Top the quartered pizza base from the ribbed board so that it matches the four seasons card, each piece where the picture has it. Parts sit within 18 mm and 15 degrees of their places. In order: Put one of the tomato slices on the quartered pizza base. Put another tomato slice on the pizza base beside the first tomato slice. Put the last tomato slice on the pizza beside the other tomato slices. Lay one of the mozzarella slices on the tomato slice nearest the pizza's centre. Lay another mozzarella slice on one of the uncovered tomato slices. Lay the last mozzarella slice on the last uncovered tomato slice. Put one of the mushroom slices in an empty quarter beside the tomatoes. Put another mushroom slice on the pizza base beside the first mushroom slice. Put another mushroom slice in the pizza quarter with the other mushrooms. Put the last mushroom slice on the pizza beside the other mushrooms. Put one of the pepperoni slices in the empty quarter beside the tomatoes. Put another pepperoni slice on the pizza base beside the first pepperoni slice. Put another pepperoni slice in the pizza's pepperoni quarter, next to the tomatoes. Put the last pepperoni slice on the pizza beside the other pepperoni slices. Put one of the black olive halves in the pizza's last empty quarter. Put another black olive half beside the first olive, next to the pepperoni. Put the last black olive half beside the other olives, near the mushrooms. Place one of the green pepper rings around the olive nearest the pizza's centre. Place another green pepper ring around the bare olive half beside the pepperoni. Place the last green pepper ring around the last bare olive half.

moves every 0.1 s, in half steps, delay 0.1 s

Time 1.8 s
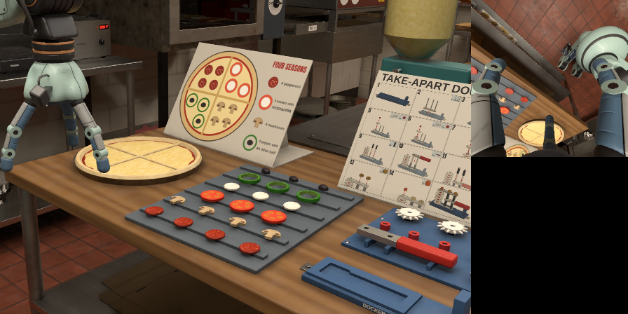C519 R433573458499600500411499546142t500418647i571541647m429541647e365539503

hold
B500499499
B501496498
B501491495
B502486493
B502482490
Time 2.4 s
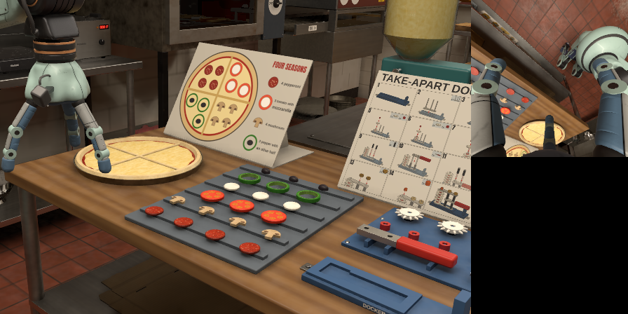C519 R435573457499600500411499546142t500418647i571541647m429541647e367539503

B503478488
B504475487
B504472485
B504469483
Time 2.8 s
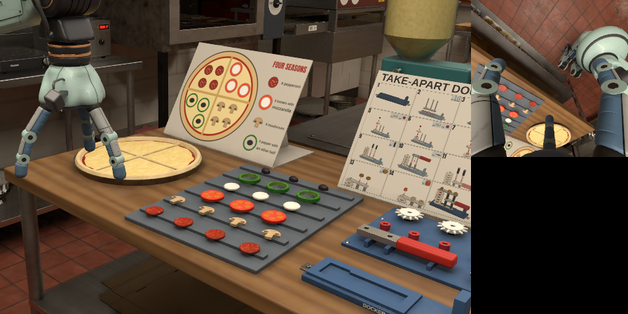C519 R443573451499600500413499549142t500418647i571541647m429541647e376539499

B504467482
B504465481
B505464481
B505463480
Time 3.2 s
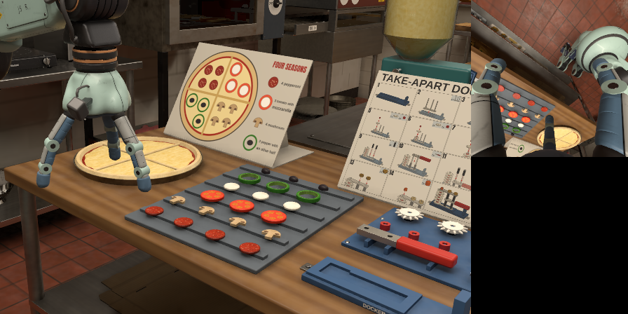C519 R454573441499600500416499554142t500418647i571541647m429541647e390539492

B505463480
B505463480
B504464480
B504465481
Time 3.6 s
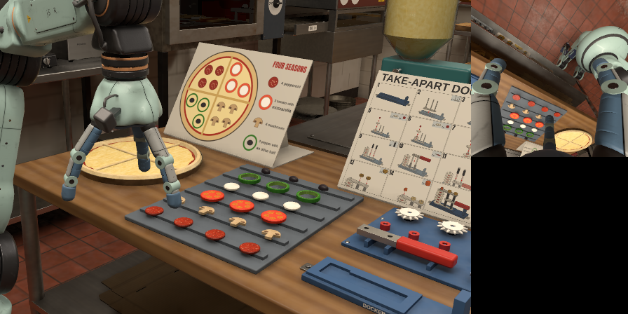C519 R466573429499600500419499559142t500418647i571541647m429541647e406539484

B504467483
B504470484
B504473485
B503476487
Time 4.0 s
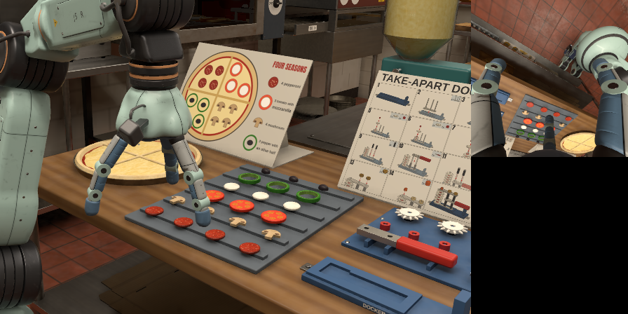C519 R478573416499600500423499564142t500418647i571541647m429541647e422539475

B503480489
B502484491
B502488494
B501493496
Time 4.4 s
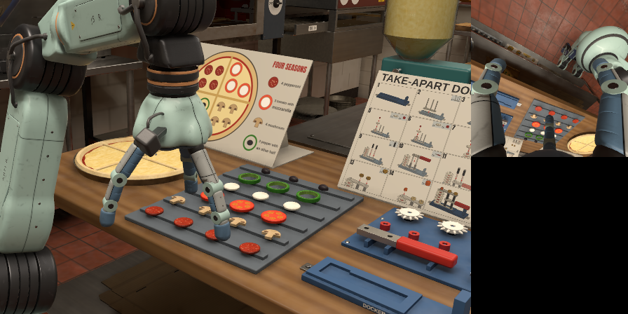C519 R483573410499600500425499566142t500418647i571541647m429541647e427539471

hold
hold
hold
hold
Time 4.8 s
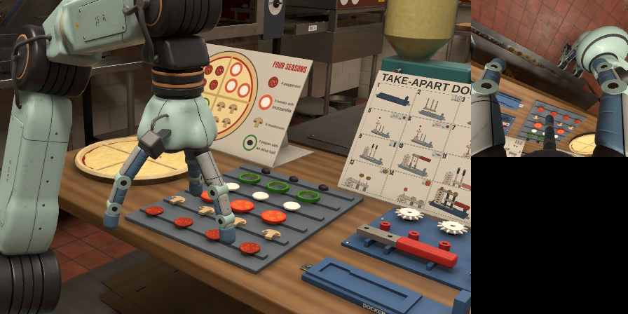C519 R484573409499600500426499567142t500418647i571541647m429541647e429539470

hold
R500500502t500511500i491495500m509495500
Rt500512500i490494500m510494500
Rt500511500i490495500m510495500
Rt500507499i491495499m509495499
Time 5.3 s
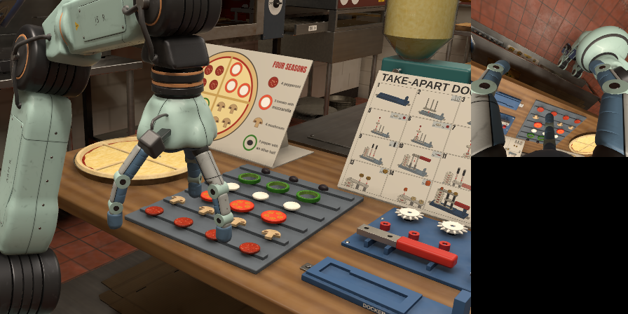C519 R484573409499600500426499567131t500427647i564537647m436537647e429539470

Rt500506500i491495500m509495500
Rt500505500i491494500m509494500
Rt500506500i490494500m510494500
Rt500507500i490494500m510494500
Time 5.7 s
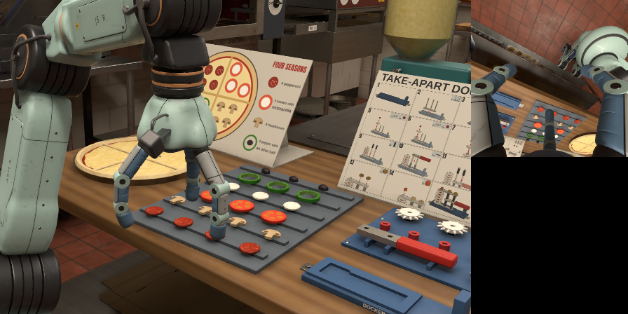C519 R484573409499600500426499567109t500435647i553531647m447531647e429539470

Rt500508500i490494500m510494500
Rt500508500i490494500m510494500
Rt500508500i490495500m510495500
Rt500508500i496498500m504498500
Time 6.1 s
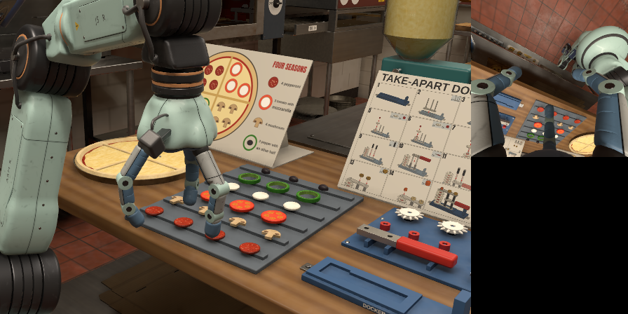C519 R484573409499600500426499567086t500444647i542524647m458524647e429539470

Rt500508500i496498500m504498500
Rt500511500
Rt500505499i491494498m509494498
Rt500504500i499499500m501499500
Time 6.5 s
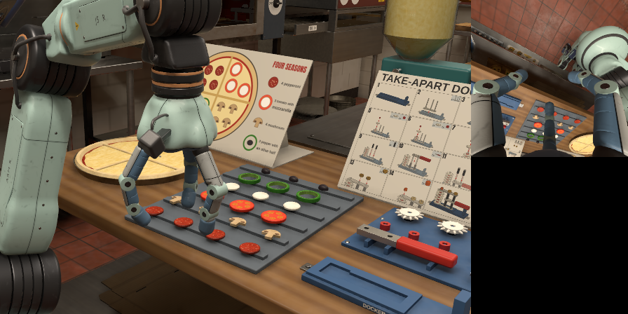C519 R484573409499600500426499567070t500454647i536521647m464521647e429539470

R498498500t500506499i493496498m507496498
R498492498t500503501i503502501m497502501e498492500
R498482498t500501500e496482496
R496474496e492470493
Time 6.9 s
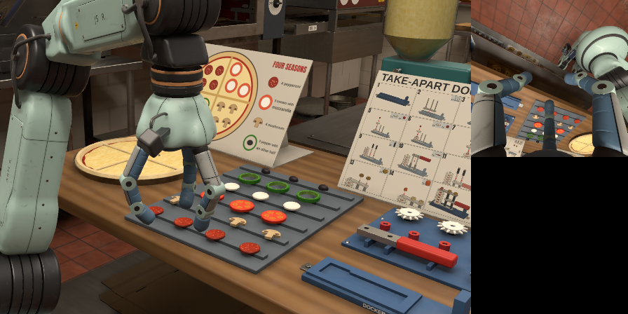C519 R483573409499600500426499567057t500461646i531518646m469518646e429538470

R493464491502500498500e491460491
R491454489e489454489
R489444487502500498500e491452485
R489442489e491452485
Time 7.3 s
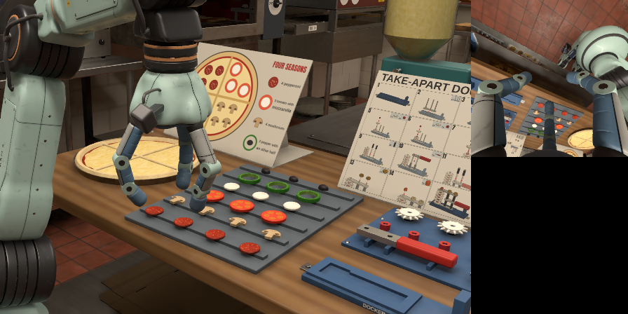C519 R482565407500600501426499567064t500459646i534520647m466520647e427530468

R491446489502500498500e491452487
R493454491e491454489
R493456491e491456491
R494458494502500498500e491456491
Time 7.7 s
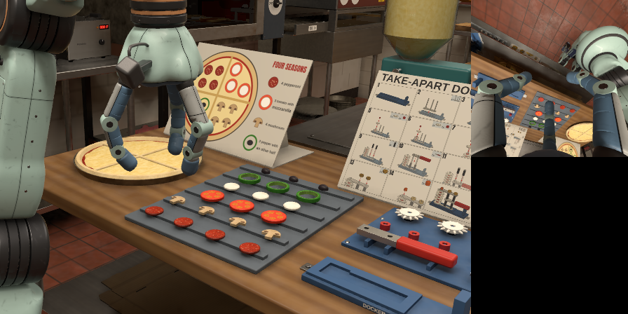C519 R480553405501600502426499567064t500459646i534520647m466520647e425520465

R494458496e493456491
R494462496e492458493
R496460496e494458494
R498460496502500498500e494458494
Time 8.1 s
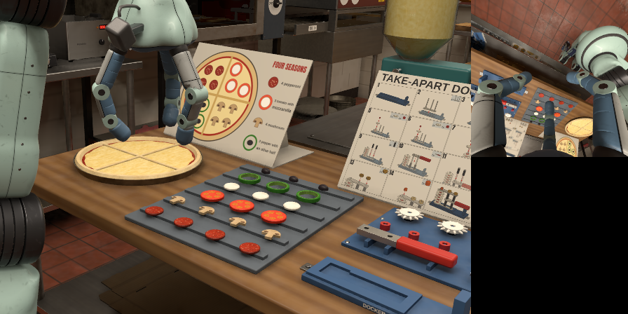C519 R479543403502600503426499567064t500459646i534520647m466520647e423510463

R498460498e496458496
R498460498e496460496
R498460498e496460498
R498462500502500498500e496460498
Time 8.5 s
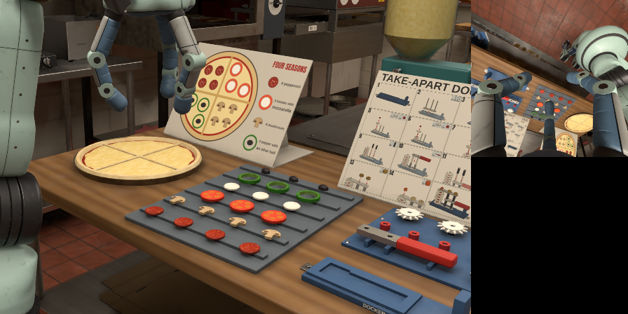C519 R478534403503600504426499567064t500459646i534520647m466520647e422501462

R500460500e498460498
R500462500e498460498
R500458500502500498500e498460498
R500460500e498460498
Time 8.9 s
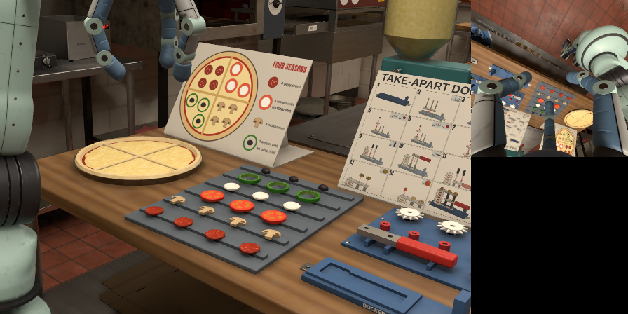C519 R478526403504600505426499567064t500459646i534520647m466520647e422492461

R500462500e498460498
R502458502502500498500e498458498
R502456502e498456498
R500458500502500498500e498454498
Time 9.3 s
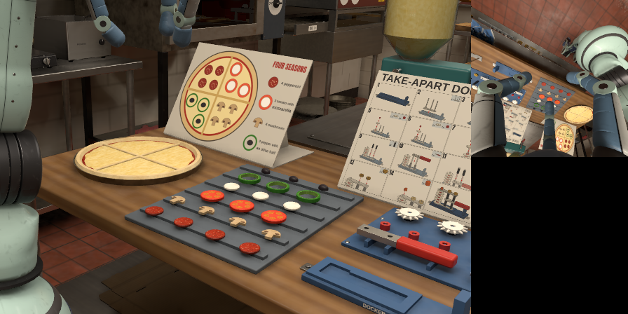C519 R478516403505600507426499567064t500459646i534520647m466520647e422483461

R500464500504500496500e496452500
R502474502e494458502
R502484502e496476502
hold
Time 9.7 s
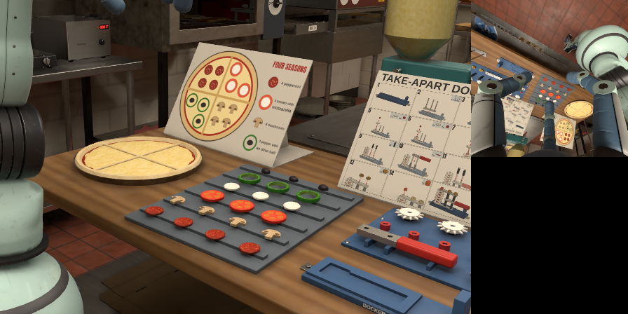C519 R479508403507599509425499567064t500459646i534520647m466520647e421472461

hold
hold
hold
hold
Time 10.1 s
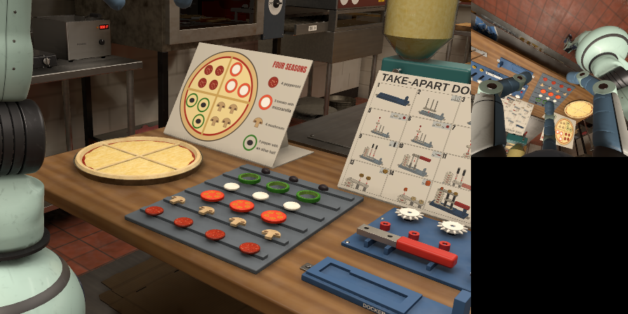C519 R478508403507599509426499567064t500459646i534520647m466520647e421472461

R509508509498482498500
R517518515496464496500
R526528526496452496500
R534536532494442496500
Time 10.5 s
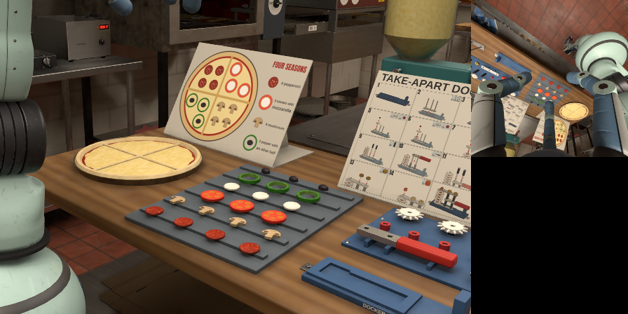C519 R480510405507599509417501556064t500459646i534520647m466520647e420472462

R539544541494434496500
R541550549494428496500
R540550553494426494500
R540550555494428494500
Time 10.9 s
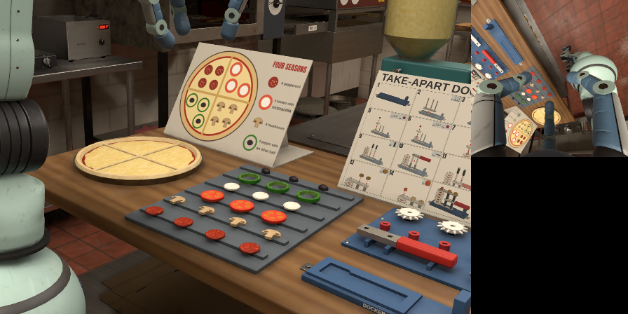C519 R489520414506600508401505510064t500459646i534520647m466520647e419472463

R538552557494428494500
R536552559494426494500
R534550563494426494500
R532552564496426496500
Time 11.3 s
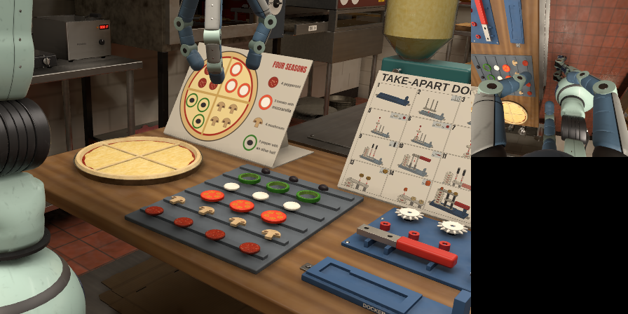C519 R497531426505600507411507455064t500459646i534520647m465520647e418472464

R530552564496426496500
R527552566496428496500
R523550568496428496500
R521552570496426496500
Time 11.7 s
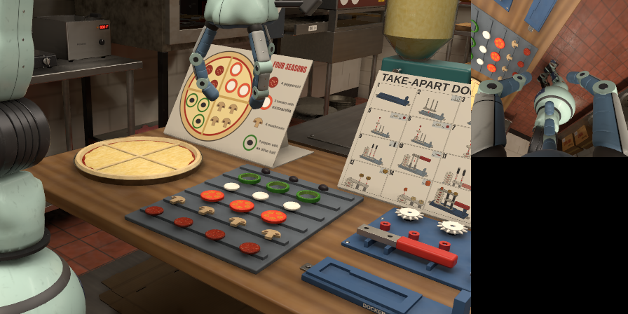C519 R504544442503600505456506411064t500459646i534520647m465520647e419472464

R517552571496426496500
R515552573496428496500
R513552573498428496500
R509552575498426496500
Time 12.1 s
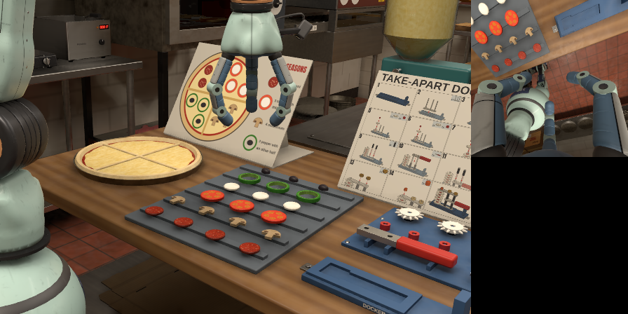C519 R508554456503600504504504400064t500459646i534520647m466520647e421473464

R507552577498426498500
R503552576498428498500
R501552576498426498500
R497550576498426498500
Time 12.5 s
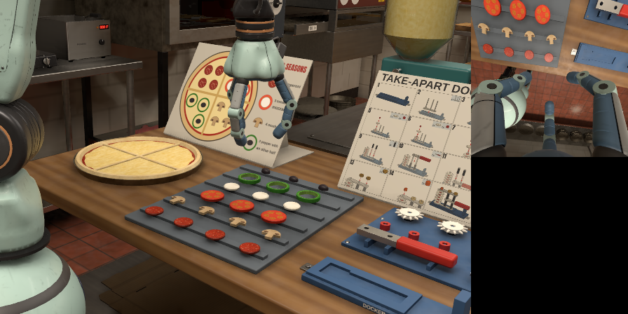C519 R509566473502600503557501418064t500459646i534520647m466520647e426473465

R492550578498428498500
R488552577498426498500
R484552577498428498500
R482552579500426500500
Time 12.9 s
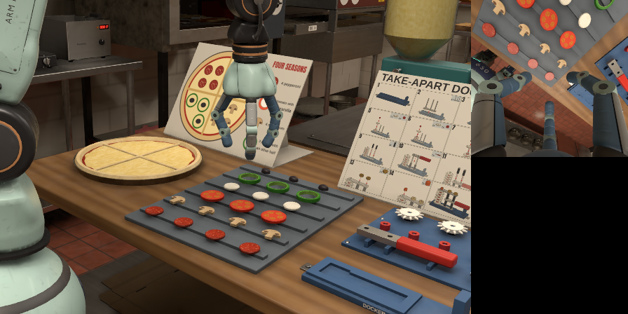C519 R508578490502600502592499462064t500459646i534520647m466520647e432475468

R481552577500426500500
R477552577498426500500
R471552576498428500500
R469552576500428500500
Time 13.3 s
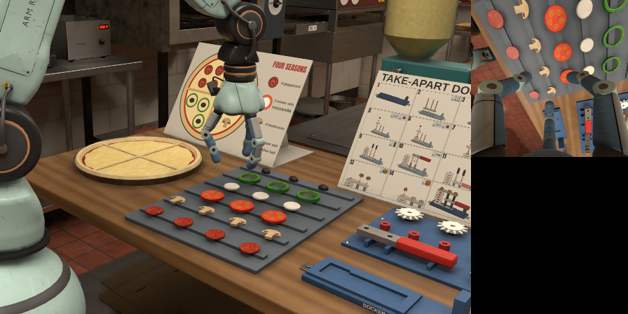C519 R503589507501600500598499517064t500459646i534520647m466520647e438478474

R469552568500432500500
R470552560500440500500
R472548552500452500500
R475544542502464500500
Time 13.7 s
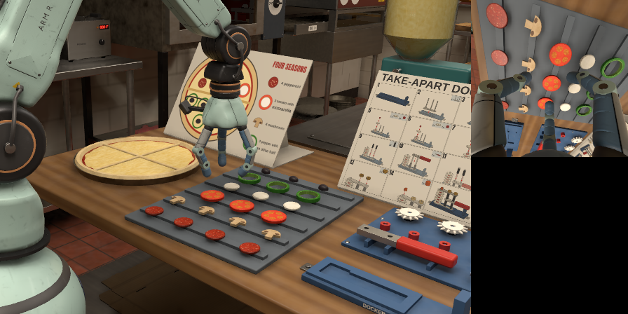C519 R496601522501600499577500564064t500459646i534520647m466520647e443482483

R482538533502476500500
R486530523500486500500
R491522515500494502500
R493514510
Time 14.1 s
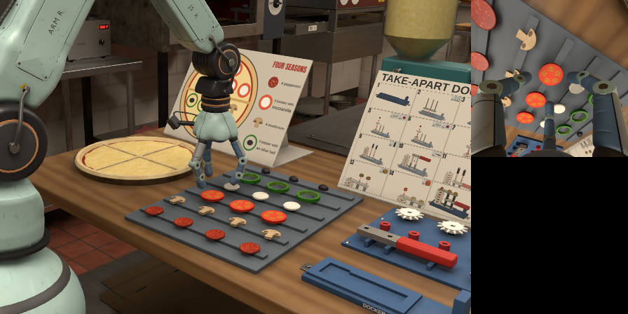C519 R492609529501600499563500578064t500459646i534520647m466520647e446485489

hold
hold
hold
R502518498500498500500
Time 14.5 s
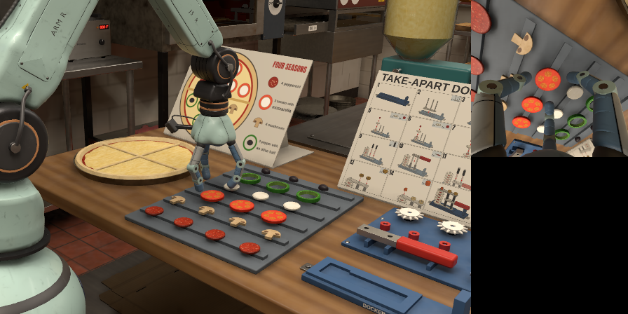C519 R491611531500600500562500578064t500459646i534520647m466520647e446486490

R504536496500496500500i499499499m501499499
R504534496t500504500i494497499m506497499
R500524498i496497500m504497500
R500514500t500512500i490494500m510494500
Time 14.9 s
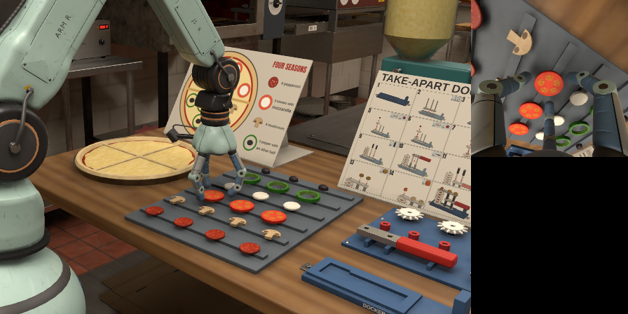C519 R492617530499600500561501579062t500460646i533519646m467519646e449488492

R500508500t500503500i499500500m501500500
Rt500505499i494497498m506497498
Rt500507498i491495497m509495497
Rt500509497i488493496m512493496
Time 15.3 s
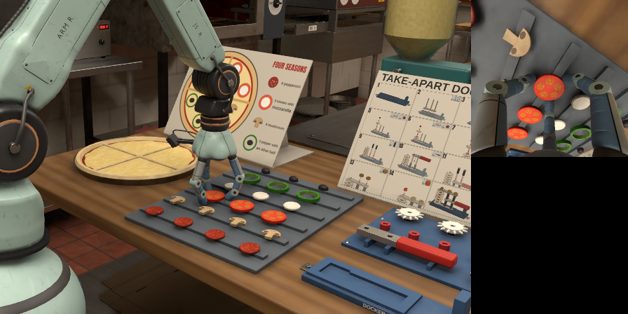C519 R492619530500600500561500579050t500466647i528516646m472516646e450489493

Rm510494497
R500496500i490494497
R498480502t500507498
R495464508500502500500
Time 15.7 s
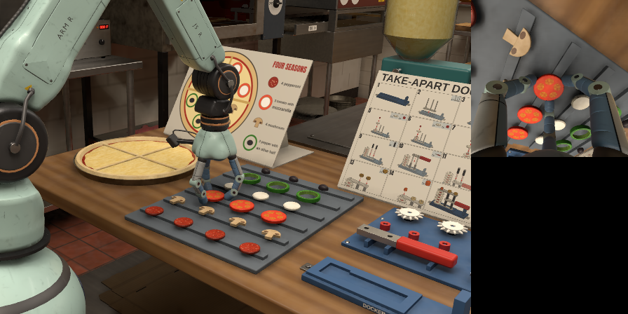C519 R492619530500600500561500579045t500468646i526515646m474515646e450489493

R484460529500508500500
R472464552500516500500
R463478570500520500500
R458492579500522500500
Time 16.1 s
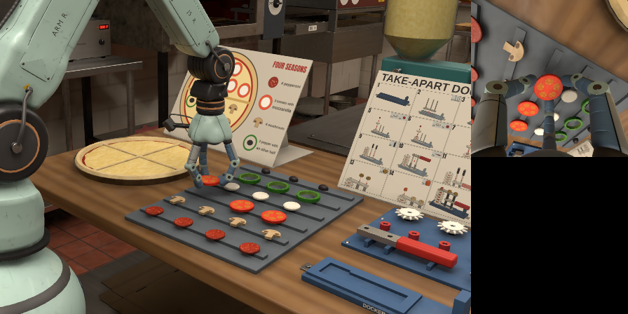C519 R488611536500600500566500575044t500469646i525514646m474514646e445486492

R454500581500520502500
R454500583502520502500
R456500583502520500500
R456500581500520500500
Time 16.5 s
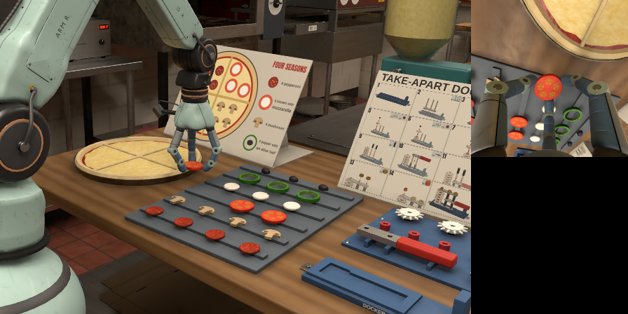C519 R479610554500600499577500564043t500469646i525514646m475514646e442489500

R456500581502520502500
R456500581502520500500
R456502581502520500500
R454502581502520502500
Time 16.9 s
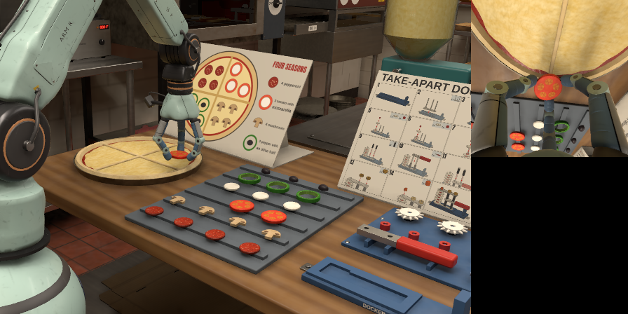C519 R469610572500600499586500551043t500469646i525514646m475514646e440494509

R456504579502522502500
R463506570500522500500
R472504552500520500500
R482500533502518500500
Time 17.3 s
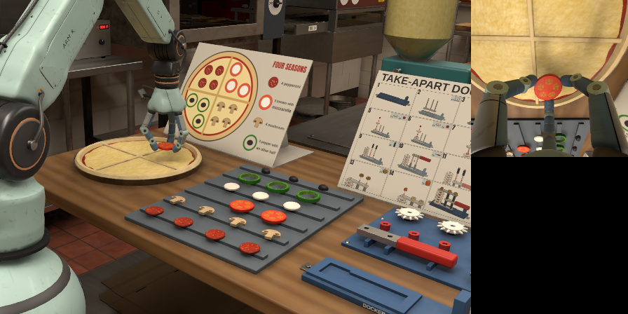C519 R460611589500600499593500536042t500469646i525514646m475514646e437502519

R491500515502510500500
hold
hold
hold
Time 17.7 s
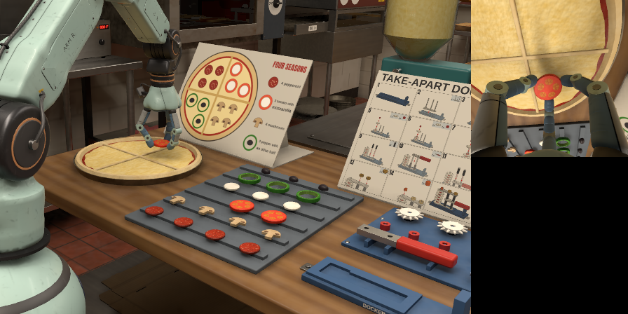C519 R457611594500600500596500528042t500469646i525514646m475514646e436504522

R502512506
R503524512
R501526510
R502520504t500504499i494497498m507497498
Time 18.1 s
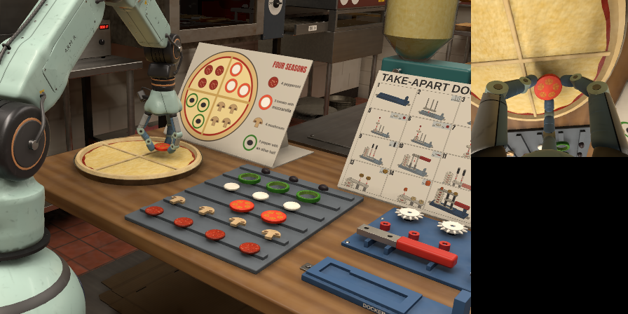C519 R458614595500600499596500528042t500469646i525514646m475514646e436506524

R500516500t500501500i498499500m502499500
R500510500t500499500i501501500m499501500
R500504500t500497500i503502500m497502500
Rt500495500i504502500m496502500
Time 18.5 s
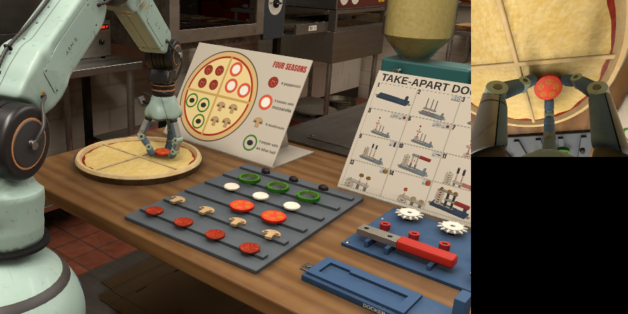C519 R458617595500600500596500528045t500468646i526515646m474515646e436508525

R500500500500502500500t500493500i508505500m493504500
Ri506504500
hold
R500498500t500499501
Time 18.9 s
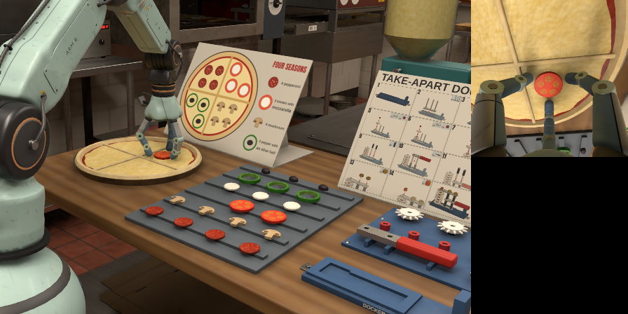C519 R458617595500600500596500527060t500461646i533519646m467518646e437508525

R502482498i501500501m499501501
R505466490500498500500t500499501i502501501m498502501
R518464469500492500500
R536474444500484500500t500499500i501501500m499501500
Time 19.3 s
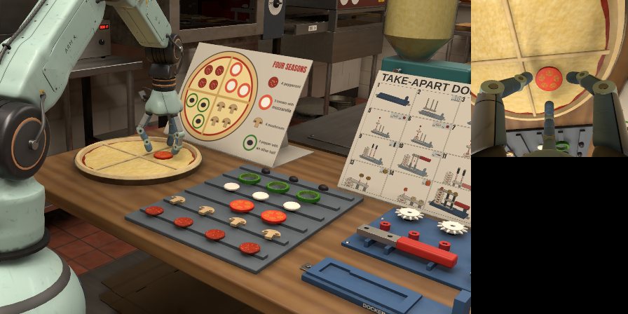C519 R460612592500600500595500530064t500460647i535520647m465520647e437504521

R549486425500482500500
R556496416500482500500
R559500410500482500500
R557500410498482500500
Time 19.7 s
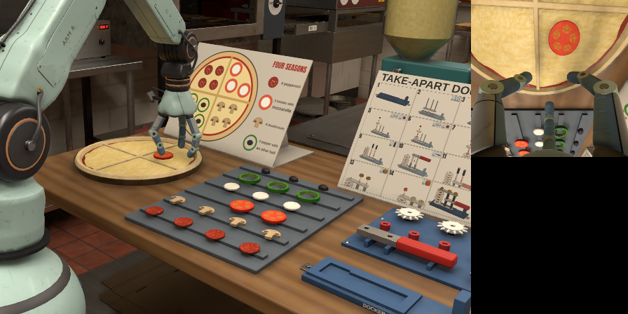C519 R470610577500600501591500542065t500460647i535520647m465520647e440498513

R556500412498482500500
R559500410498482498500
R559500410498482498500
R557500410498482500500
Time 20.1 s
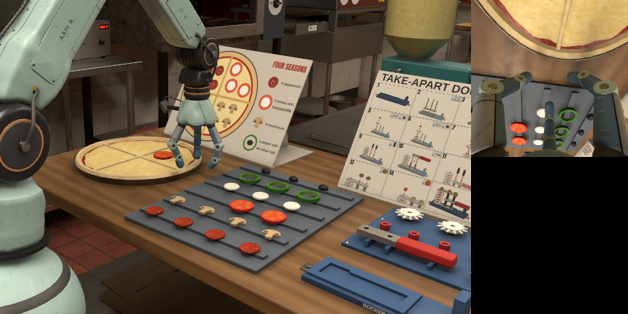C519 R482610557500600500584500554065t500460647i535520647m465520647e444492503

R556500412498482500500
R558500412500482498500
R558502412500482498500
R556504412498482500500
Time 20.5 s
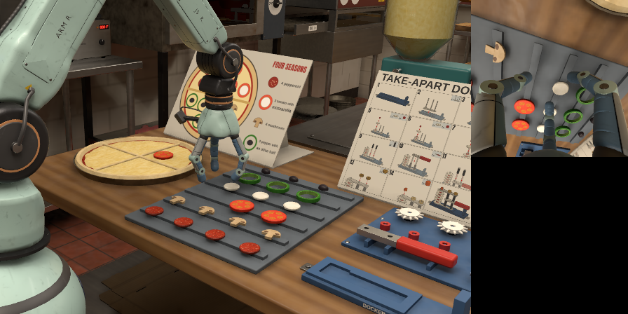C519 R495610537500600501576499565065t500460647i535520647m465520647e448488494

R552508419498482500500
R545510433498482498500
R532508450498482498500
R518504467498482498500
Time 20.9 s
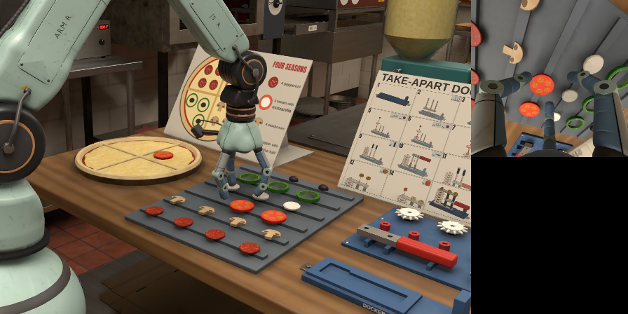C519 R506612521500600501566500575065t500460647i535520647m465520647e453488488

R509500485
hold
hold
hold
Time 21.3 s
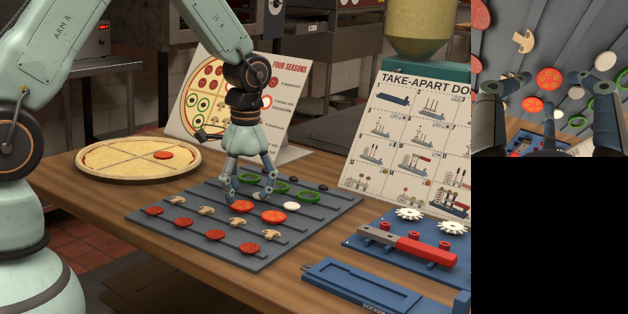C519 R507612518500600500561500579065t500460647i535520647m465520647e454488486

R500518500
R500532500t500501500i499499500m501499500
R500532500t500505499i494497499m506497499
R500524500t500505500i496498500m504498500
